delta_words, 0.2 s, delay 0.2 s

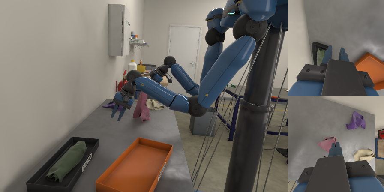R 32 239 1177, -58 79 19, -16 -34 93, 2. L -124 338 877, -37 93 3, 92 38 -10, 27. Base. Camera 469, 1 24 97, 100 -5 0

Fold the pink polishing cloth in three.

R left 33 up 40 near 12 tipaway 8 ccw 13 tipleft 1 close 2 L right 0 B500500500
